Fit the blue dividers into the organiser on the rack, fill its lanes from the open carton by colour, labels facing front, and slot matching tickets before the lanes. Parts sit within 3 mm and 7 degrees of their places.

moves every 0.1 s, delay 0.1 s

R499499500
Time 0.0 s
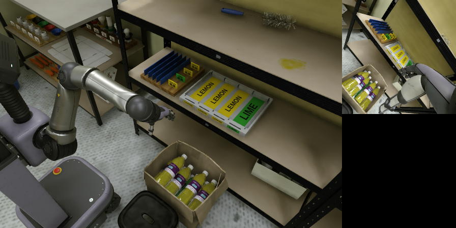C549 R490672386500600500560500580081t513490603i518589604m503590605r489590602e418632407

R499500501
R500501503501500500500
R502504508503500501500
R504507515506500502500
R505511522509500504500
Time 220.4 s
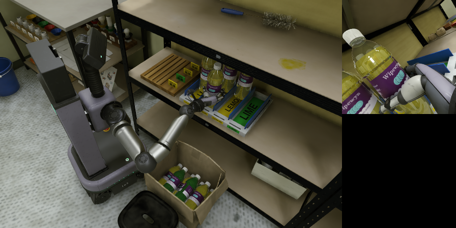C549 R554706472527500596596500473078t512494604i518584606m503585605r490585602e474728382

Rt500513500i500503499m500488500r500489500
Rt500506502i500502501m500501501r500499500
Rt501517501i499493502m500499500r500499500
Rt501530500i499483503m500495500r500498500
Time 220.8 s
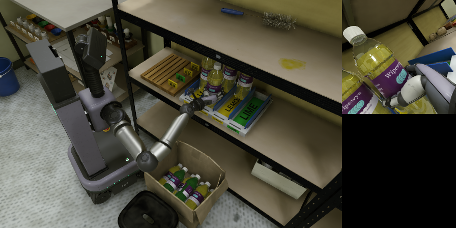C549 R554706473527500596596500473068t513500605i518582606m503579606r490579602e475728382

Rt501531498i499484502m500493500r500495500
Rt501531497i500483501m500491500r500494500
Rm500492499r500493500
R500498500r500493500
R500493501499501501500i499488500r500493500
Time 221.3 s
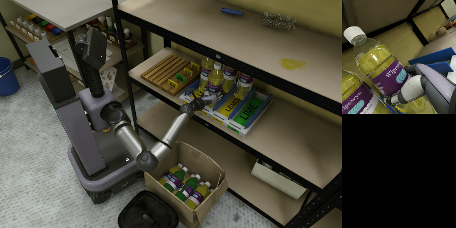C549 R554706474527500596596500473060t513505606i518577607m503577605r489577602e475728382

R502486503499502501500
R508481512497506501500
R514478523496511501500
R520482533496515501500
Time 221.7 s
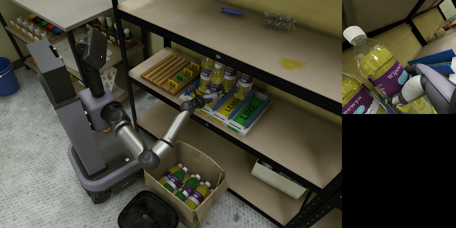C549 R557702476532503595595501468059t509505605i516576606m503577605r489578602e479726386

R524488536498518500500t506528497i501489501m501492500
R523496532499516500500e534492537
R519502525500512499500
R512503516
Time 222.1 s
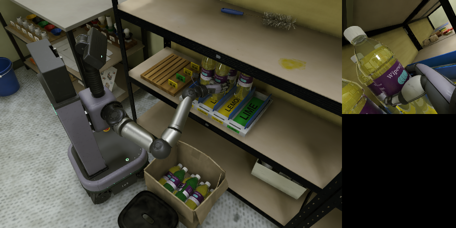C549 R565701486548505587588501452059t511505605i517577606m503577605r489577602e491723397

hold
R500498503500502499500
hold
hold
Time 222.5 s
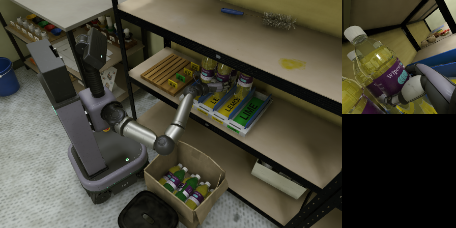C549 R567702488551505586586500449059t511505605i517577606m503577605r489578602e492723400

R499497500500500500500
R499499501
R500503502502499499500
R500506503
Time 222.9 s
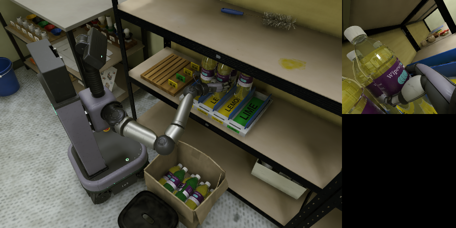C549 R567703489551504586586501449059t511505605i517577606m503577605r489577602e493723400

R500508502502500499500
R500507501t503514500i500494501m500496500r500496500
R499503500t501500500i500499500m500499500r500499500
Rt500499500i500501500m500502500r500502500
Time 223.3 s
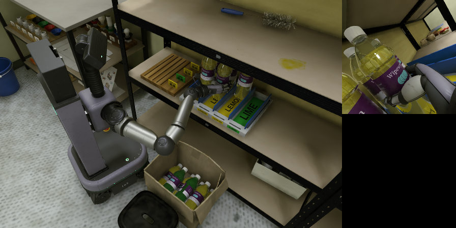C549 R568705489551502586586501449061t511504605i516578606m503577605r489578602e493724400

Rt500498500i500503500m500503500r500503500
Rt500499501m500504500r500504500
R499499501i500501501
Rt501500501
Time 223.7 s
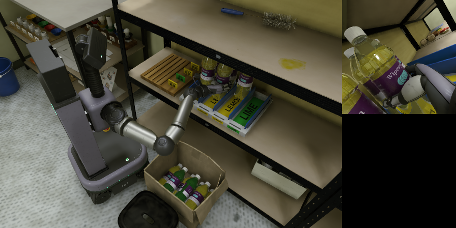C549 R568705489551502586586501449072t510498605i516584606m503581605r488582602e493724400

Rt501502501i501498501
Rt501504501i501496501
hold
R500499501500499500500t502506501m500501500r500501500
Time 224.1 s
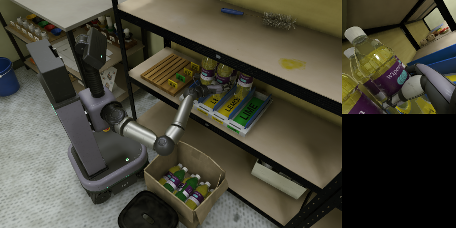C549 R568705489551502586586501449074t510497605i517585605m503582605r488582602e493724400

R500499500500495499500i500495501
R500500500500491499500
R501500500500487499500t501503501i500495501
R501500500500486499500
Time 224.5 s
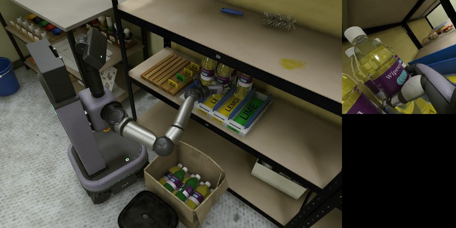C549 R568705489544502590590500456071t511499606i517583606m503583605r488583602e492724398

R501501501501485499500
R502501501501485499500t502497500i501499501m501496500r501495500
Rt501496499i501501500m501494500
Rt500508501i500493501m501497500
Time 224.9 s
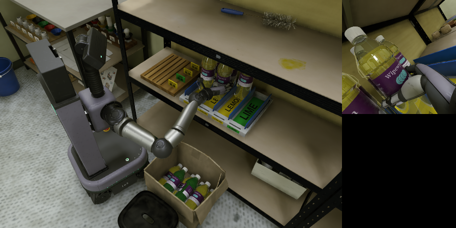C549 R568706489530500595595500470074t513495605i518585606m503580605r489580602e490725396

R500499502500497500500t499524502i499486502m500496500r501496501
Rt500534501i499482502m500494500r500495501
Rm500492500r500494501
Rt501529498i500483500m500490499
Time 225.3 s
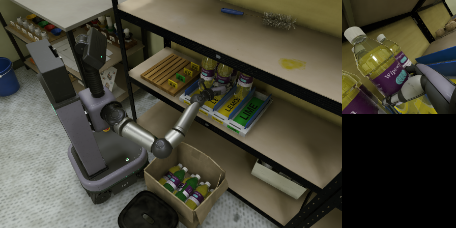C549 R568706490528500596596500472065t512502606i517580606m503579605r489579602e490724396

Rm500490499
Rt500526498r501494500
R499496500t500525498
R499492500
R497489500498500500500
